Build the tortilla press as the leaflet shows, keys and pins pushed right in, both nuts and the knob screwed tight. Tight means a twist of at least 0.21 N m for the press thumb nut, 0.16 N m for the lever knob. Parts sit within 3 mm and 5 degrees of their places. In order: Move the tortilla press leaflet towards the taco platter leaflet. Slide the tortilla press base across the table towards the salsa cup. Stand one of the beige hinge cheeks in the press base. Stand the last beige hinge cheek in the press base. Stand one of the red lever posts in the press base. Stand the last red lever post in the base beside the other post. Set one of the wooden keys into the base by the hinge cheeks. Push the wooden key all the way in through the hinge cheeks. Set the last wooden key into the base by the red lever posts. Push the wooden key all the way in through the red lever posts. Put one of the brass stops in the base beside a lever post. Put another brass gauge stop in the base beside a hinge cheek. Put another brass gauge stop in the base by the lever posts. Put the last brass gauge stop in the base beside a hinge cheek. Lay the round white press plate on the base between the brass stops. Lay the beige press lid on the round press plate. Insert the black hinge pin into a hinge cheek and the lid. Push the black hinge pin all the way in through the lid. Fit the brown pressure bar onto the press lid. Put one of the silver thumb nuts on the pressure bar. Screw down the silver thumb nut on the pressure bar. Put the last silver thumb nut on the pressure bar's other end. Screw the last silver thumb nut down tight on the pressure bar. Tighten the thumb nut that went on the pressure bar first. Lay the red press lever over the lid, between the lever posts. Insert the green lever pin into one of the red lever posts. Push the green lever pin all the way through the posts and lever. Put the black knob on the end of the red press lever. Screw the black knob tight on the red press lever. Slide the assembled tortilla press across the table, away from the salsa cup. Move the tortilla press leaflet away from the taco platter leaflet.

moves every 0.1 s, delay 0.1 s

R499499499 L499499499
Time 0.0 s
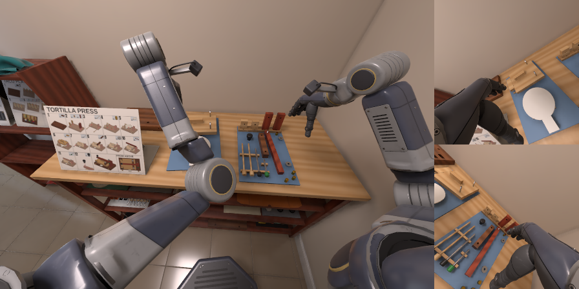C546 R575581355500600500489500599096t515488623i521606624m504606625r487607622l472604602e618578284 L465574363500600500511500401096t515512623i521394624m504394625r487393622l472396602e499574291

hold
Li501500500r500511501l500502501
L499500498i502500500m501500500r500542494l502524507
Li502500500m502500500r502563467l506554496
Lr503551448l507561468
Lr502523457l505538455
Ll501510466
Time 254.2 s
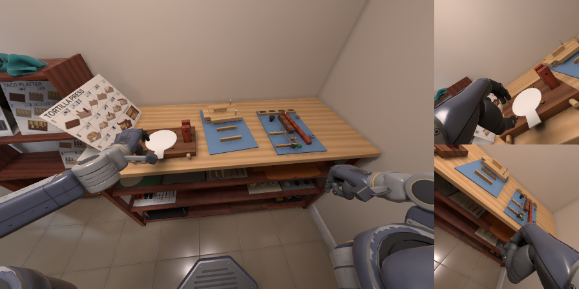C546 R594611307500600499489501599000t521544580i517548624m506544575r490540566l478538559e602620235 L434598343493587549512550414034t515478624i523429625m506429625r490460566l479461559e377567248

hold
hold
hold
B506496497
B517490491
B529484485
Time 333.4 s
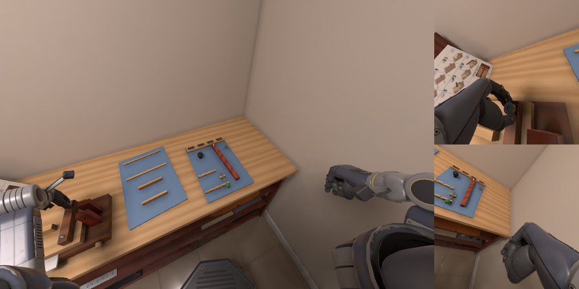C546 R594611307500600499489501599000t521544580i517548624m506544575r490540566l478538559e602620234 L352646305500600501586500449021t515471624i524435626m507436625r490459566l479461559e408623225

L500500499500545500500t501485496l501500497
L500500498501552500500i498509498m500505498r500500497
L500500498501553500500i498509498l500500498
L499500498500554500500m500506498r500500497l500500498
L499500499500555500500t500487496m500505498r500500497l500500498
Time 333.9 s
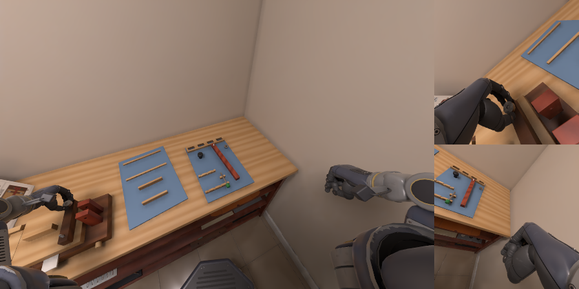C546 R594611307500600499489501599000t521544580i517548624m506544575r490540566l478538559e602620235 L352647305500600500519500402019t516470624i524435626m506436625r490460561l479461555e398613221

L500500499501556500500t500489497i499508498l500499498
L500500499501556500500t500490497m500504499r500499497l500499498e470463536
L500500499500555500500t499491498l500499498
L500499499500550500500t500494498i499506498m500503499r500500499
L500499499500531499500t500498500i500502500m500501500r500501501l500500501
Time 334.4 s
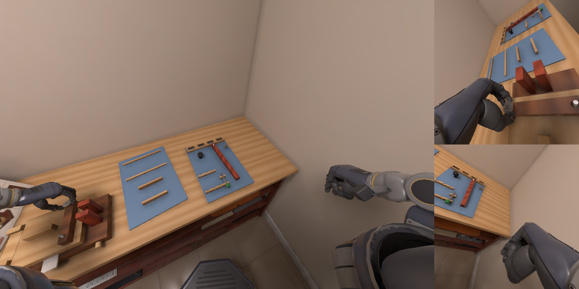C546 R594611307500600499489501599000t521544580i517548624m506544575r490540566l478538559e602620235 L351647305500600501425500433020t516470624i524434626m506436625r491459557l479459552e384594241

L500499498500512500500t500501500i500499500m500499500
L500499498500502500500t500502500i500498500m500498500
L501500498500494500500t500503500i500497500m500497500
L501500498499473500500t500504500i500497500m500497500
L501500498499454500500m500497500e514532451
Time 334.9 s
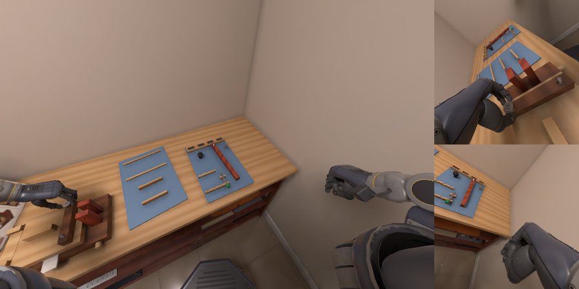C546 R594611307500600499489501599000t521544580i517548624m506544575r490540566l478538559e602620234 L351647305500600500419500441026t516473624i524431626m506433625r491460558l478460553e384596239

L501499499500447500500r500500502l500500502
L502498499501446500500t499501500r500500503l500501504
L502498500501445500500r500500504
L502499501501445499500r499500503l501501503e534533484
L502499501500446499500t500501500i500501499r499499503
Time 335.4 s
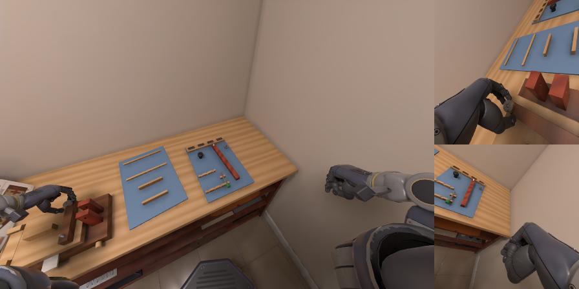C546 R594611307500600499489501599000t521544580i517548624m506544575r490540566l478538559e602620235 L351647305500600500507500400030t515475624i524429626m506430625r491460562l478461557e400615221

L501499500500447500500r500500502l500500502
L501500500500447500500r500500502
L501500499499450500500t500496500i500504500m501504500r500500502l500500501
L501500499499469500500t500495500m501505500
Li500504500m500505500
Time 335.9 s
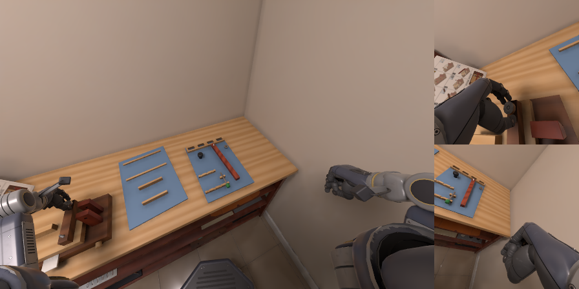C546 R594612307500600499489501599000t521544580i517548624m506544575r490540566l478538559e602620235 L352647305500600502585501447027t515474624i524432625m506432625r490460565l478461559e409624226

Lt500497499i499501499m500502499
L500500499499499500500t501486496i499506498m499506497r500500498l501500499
Lt502474491i498512497m499511495r500500497l501500497
Lt504466486i498516495m499516493
Lt504466485i498516495r500500497l501500497
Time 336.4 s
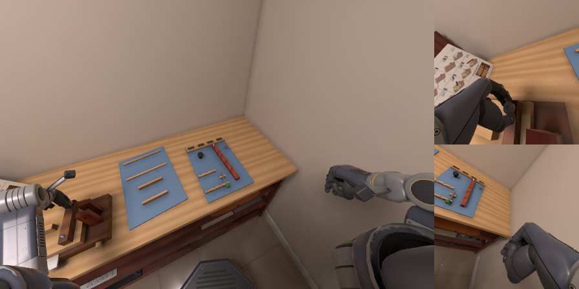C546 R594612307500600499489501599000t521544580i517548624m506544575r490540566l478538559e602620235 L352647305500600501587500451019t515470624i523436625m506436624r490460563l479461557e409624227

Lt503467486m500516493r500500497
L499499498500504500500t502473489i498513495m500514494l500500498
L499500499500523500500t502476492i498511497m500512496r500500497l500500498
L500500499500544500500t501480494i498509498m499509497l500500498e489489481
L500500498501553500500t500483495i499507498m499508498r500499497l500499498
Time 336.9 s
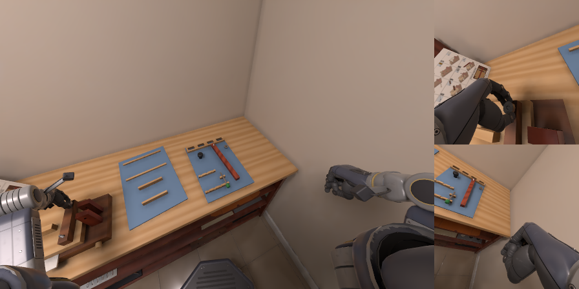C546 R594612307500600499489501599000t521544580i517548624m506544575r490540566l478538559e602620234 L351647305500600500573500432019t516470624i524436625m506436625r490460559l479461554e407621223

L499500498501555500500t500488496i499506498m500506498l500499498
L499500499501556500500t499492498i499504499m500505499
L500500499501556500500t499494498i499504499m500504498r500499499l500499499
L500500499501555500500t499491498i499505499m500506498
L500500499501555500500t499489497i499506498r499499499l500499499
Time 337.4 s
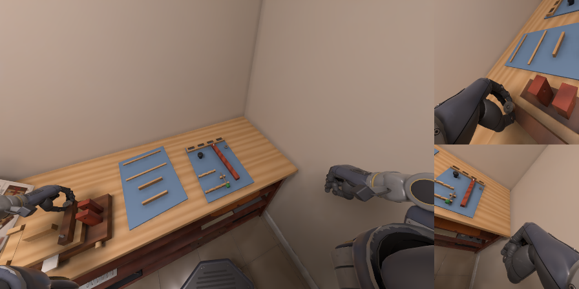C546 R594612307500600499489501599000t521544580i517548624m506544575r490540566l478538559e602620235 L351647305500600500479500402020t516470624i523435625m506435625r490459557l478459552e392607226

L500500499501556500500t499486496i499508498m500508497r499499499
L500500499500552500500t499489497i499506498m500506498
L500499499500533500500t500497499i500502499m500502499r501500500
L501499499500514500500t500501500i500499500m500499500l500500501
L501500498500503500500t500502500i500498500m500498500
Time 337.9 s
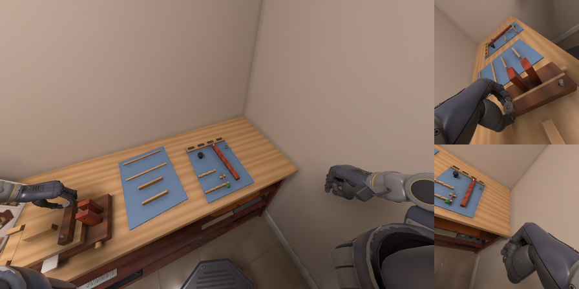C546 R594612307500600499489501599000t521544580i517548624m506544575r490540566l478538559e602620234 L351647305500600501415501448021t516471624i524435625m506435625r490458556l478458551e383593245

L501500498500495500500t500503500i500496500m500497500e499501494
L501500499500475500500t500503500m500497500e503515471
L501500499500456500500t500503500m500497500
L501499498500447499500r499501502l500500501
L501498498500445499500r499501506l501502505
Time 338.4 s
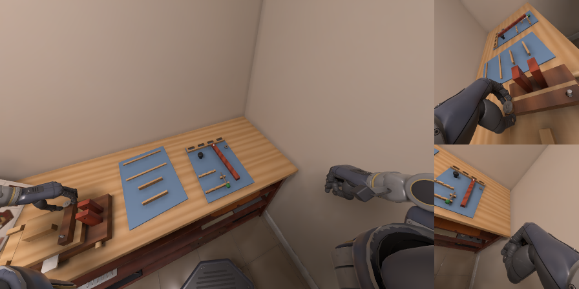C546 R594611307500600499489501599000t521544580i517548624m506544575r490540566l478538559e602620234 L351647305500600500445500416029t516475624i524431625m506430625r491458556l478458552e389604229

L502498500500445500500t499501500l501501504
L502499501501445500500l500501502e530529477
L502499500501446500500r500500502l500500502
L502499500500448499500r500500502
L501499500500448499500r500500502
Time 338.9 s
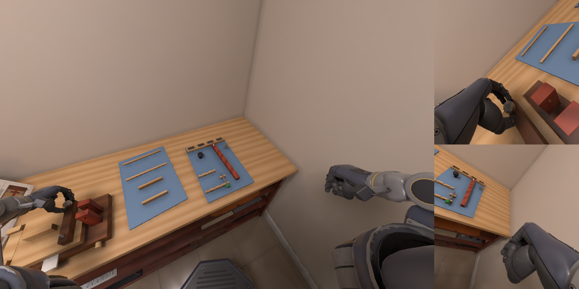C546 R594611307500600499489501599000t521544580i517548624m506544575r490540566l478538559e602620235 L352647305500600501544500410030t515476624i524430625m506430625r490459563l478460557e404619220

L501500500500449500500t500498500i500501500m500503500r500500503l501501503
L500500499499466500500t500496500i500504500m500505500l501501502
L500500499499488500500m500505500
L500500499499498500500t500496500i500504500m500504500
Lt500499500i500499500m500501500
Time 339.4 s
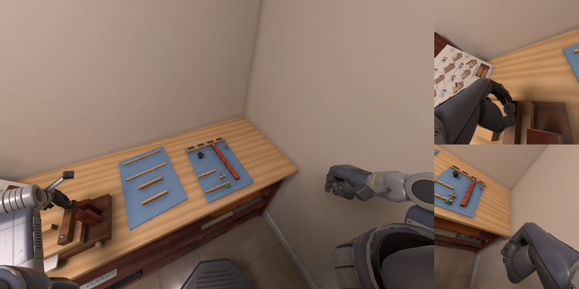C546 R594611307500600499489501599000t521544580i517548624m506544575r490540566l478538559e602620234 L351646305500600501587500450023t515473624i524434625m506435625r490459566l479461559e408623226

L500500499500518500500t501487496i499505498m500506497r500500499l500500499e496495490
L501501499500540500500t502480494i499508498m500509496r500500497l500500497
L500500498500551500500t501485495i499507498m500507497l501500497
L500500498500553500500t501482494i499509498m500508497r500500497
L500500499501554500500t501478492i498512496m499511495r500500497l501499498
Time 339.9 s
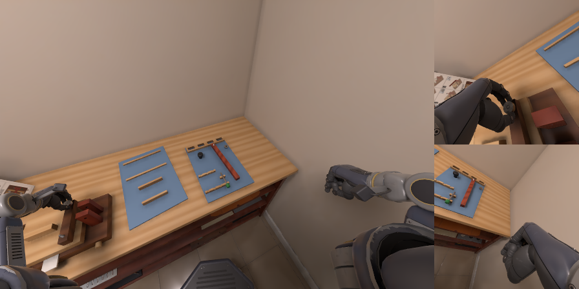C546 R594611307500600499489501599000t521544580i517548624m506544575r490540566l478538559e602620235 L352647305500600500545500411019t516469623i524434625m506436625r490459563l479461557e402617220

L500500499501555500500t502476491i498513496m499512495l500500498
L500499499501555500500t502473489i498515495m499514494r500500497l500500498
L500499499501555500500l500500498e469465533
L500499499501555500500t501474490m500512495r500499497l500499498
L500499499500555500500t501478492i498512497m500511496r500500498
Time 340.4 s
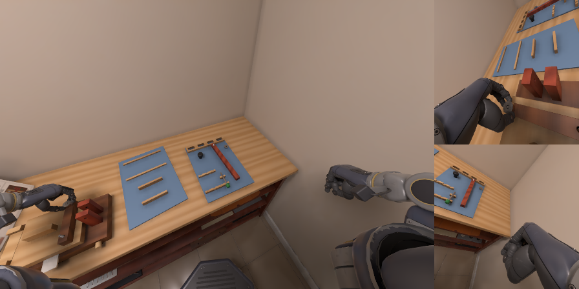C546 R594611307500600499489501599000t521544580i517548624m506544575r490540566l478538559e602620235 L351647305500600500447500415018t516468623i524434625m505437624r490460559l479460554e386600234

L501499499500540500500t500490497i499506499m500505498r500500499
L501499499501518500500t500501500i500499500m500500499r500501502l500501501
Lt500502500i500498500m500498500r500500502
L501499498500498501500t500502500i500497500m500497500r500500501
L501500498499481500500t500502500
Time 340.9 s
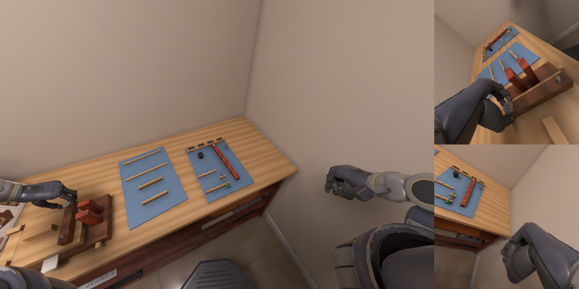C546 R594611307500600499489501599000t521544580i517548624m506544575r490540566l478538559e602620234 L351647305501600501414501449022t516471624i524432625m505435625r490460560l478461554e383592244

L501500499499460500500m500498500e510526456
L501499499500448500500i500501500
L502498498501446500500t500502500r500500501l501500501
L501498499501446500500m501499500r500500502l501500502
L501499500500447499500e527527474
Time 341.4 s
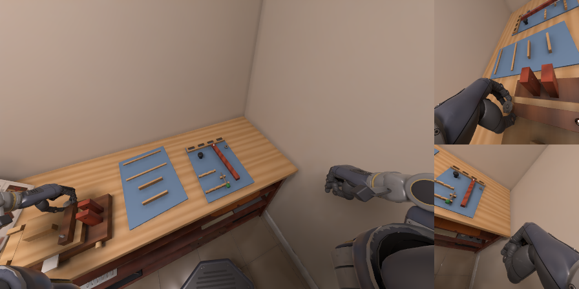C546 R594611307500600499489501599000t521544580i517548624m506544575r490540566l478538559e602620235 L352647305500600500478500403026t516473624i524431625m505432625r490460560l479461554e395609223

L501500500500447499500t500501500
L501500500500448500500r500500501l500500501
L501499500500448500500t499501500i500499500r500500502l500500502
L501499500500448500500m500499500
L501499500500458500500t499497501i500504500m501504501r500500504l500500503e507509517
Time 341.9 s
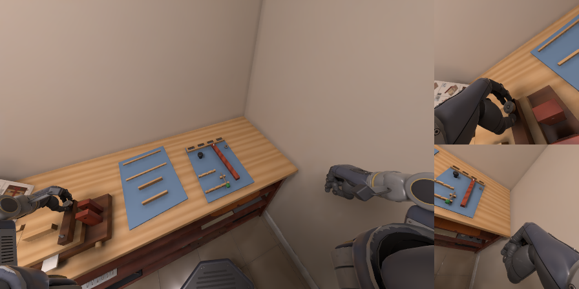C546 R594611307500600499489501599000t521544580i517548624m506544575r490540566l478538559e602620235 L352647305501600501569500428028t516475624i524431625m506432625r490460563l479461557e406621222

L501500500500479500500m501504501
Li500505500m500504500
L500501498499499500500t500495499m500502499
L500500498499499500500t502482494i499507497m499508496r500500498l500500498
Lt503471489i498513495m499513494r500500497
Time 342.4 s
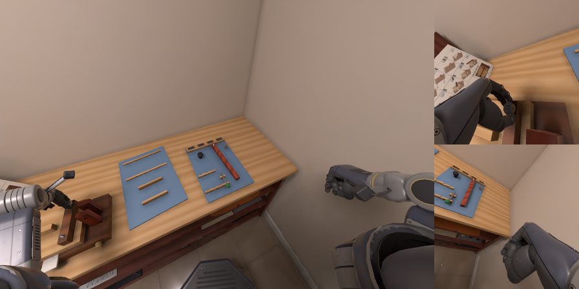C546 R594611307500600499489501599000t521544580i517548624m506544575r490540566l478538559e602620235 L352647305500600501587500451021t515472624i524436625m506435625r490460566l479461559e406621224

Lt502475491i498512496l501500497
Lt502475491i498512496m500513495r500500497
Lt502476491r500500497l501499498
L500499498500510500500t501478492i498510497m500511496l500500498
L500500498500531500500t501480493i498509497m500510496r500500497l500500498
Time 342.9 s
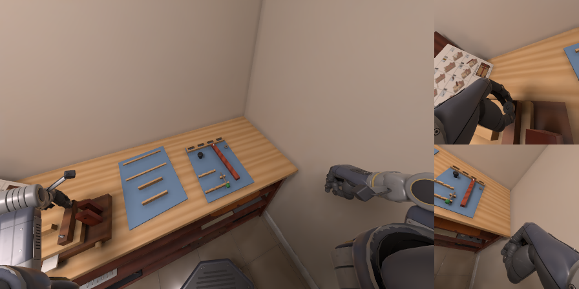C546 R594611307500600499489501599000t521544580i517548624m506544575r490540566l478538559e602620234 L352647305500600500584500446018t516470624i524437625m506436625r491460561l479460555e406621223

L500500498500546500500t500483495i498509498m500509497l500500498
L499500498501551500500t500484495i498508498r499500497l500499498e481479485
L499500498501553500500t500485495m500508497l500499498
L499500498500553500500t500486496i499508498r500499498
L500500499501553500500t499488497i499507498m500507498l500499499
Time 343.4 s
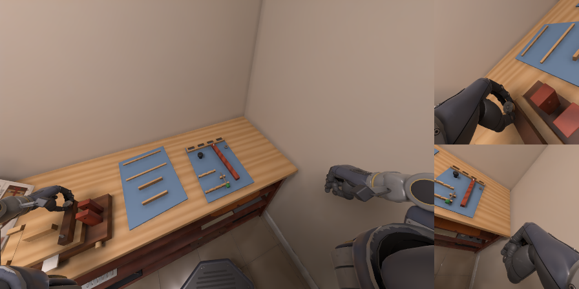C546 R594612307500600499489501599000t521544580i517548624m506544575r490540566l478538559e602620235 L351647305500600500507500400019t516470624i524436625m507435625r490460558l479460552e396611219

L500500499501554500500l500499499
L500500499501555500500r500499499
L500500499500555500500t499489497i499506498l500499499
L500500499500550500500t499492498i499504499m500505499
L500499499500531499500t500498500i500501500m500501500
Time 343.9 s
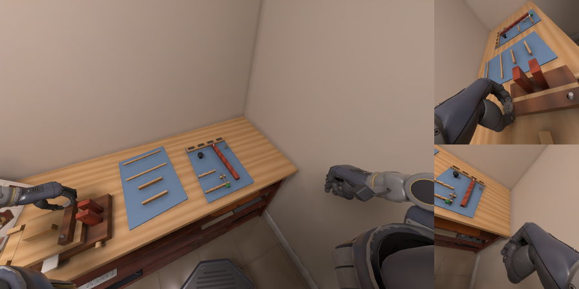C546 R594612307500600499489501599000t521544580i517548624m506544575r490540566l478538559e602620235 L351647305500600501425500434019t515470624i524436625m507435625r490458556l478458551e385598235

L500499499500512499500t500501500i500499500m500499500r500501501l500501501
L501500499500502500500t500502500i500498500m500498500
L501500498500493500500t500503500i500497500m500497500e500503490
L500500498500473500500t500503500i500497500m500496500
L501500499499455500500
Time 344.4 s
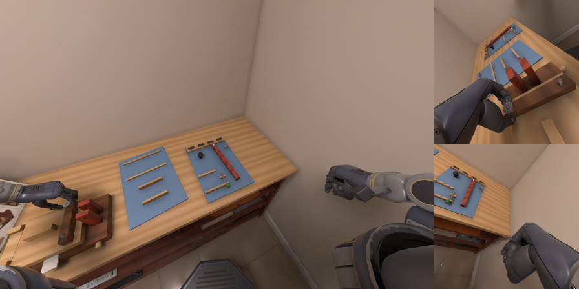C546 R594612307500600499489501599000t521544580i517548624m506544575r490540566l478538559e602620234 L351647305500600500425501434027t516474624i524432625m507431626r491459557l478459552e384595238

L501499499500447500500t500502500e521535449
L501499499500445500500
L502499499500445499500r500500502l500500501
L503499500501445500500r500500503e534534483
L502499500500446500500r500500503l500500501
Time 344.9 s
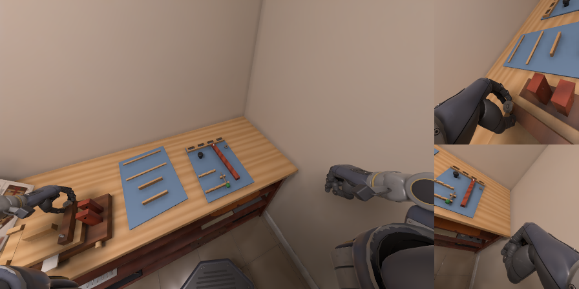C546 R594611307500600499489501599000t521544580i517548624m506544575r490540566l478538559e602620235 L352647305500600500517500401030t516475624i524431625m507430626r491460559l478459552e399613219

L501499500500447500500l501500502
L500499500500448500500t499501500i500499500r500500502l500500503
L501499500500451500500t499497500i500503500m500504500r499500506l501502506
L500500499500468500500t499495500i500505500m500506500
L500500499499489500500t500495500m500506500
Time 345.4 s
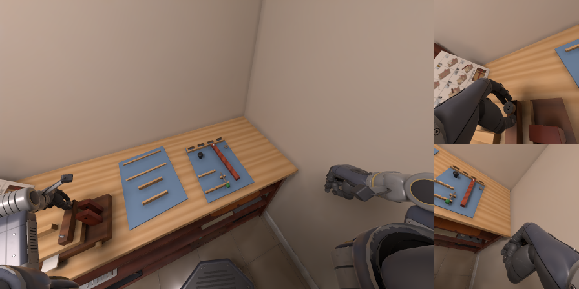C546 R594612307500600499489501599000t521544580i517548624m506544575r490540566l478538559e602620234 L351647305500600502586501449025t515473624i524433625m507433626r490460565l479461558e408623225

Lt500496499m500503499
Lt501487496i499505498m499505497r500500498l500500498
L501501499500518500500t502481494i498508497m499508496r500500497l501500497
L501501499500540500500t502481494i498509497e490489482
L500500499500551500500t502478492i499512496m500509496r500500497l501499497
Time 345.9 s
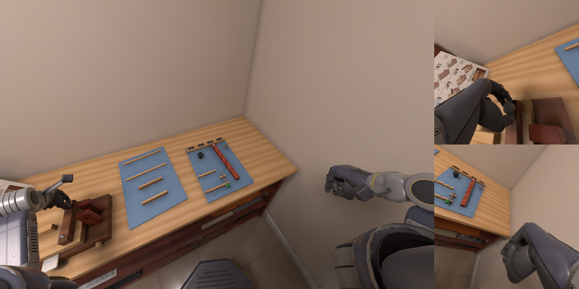C546 R594612307500600499489501599000t521544580i517548624m506544575r490540566l478538559e602620235 L352647305500600500569500427019t515470624i523435625m506436624r490460564l479461557e406620221

L500500499500552500500t503474490i499514495m500511495r500500497
L500500499501552500500l500500498
L500500499501553500500i498515496m500512496r500500497l500500498
L501499499501553500500t502476491i497514496m500511496l500500498
L501499499500554500500t502478492m499510496r500499497l500499498
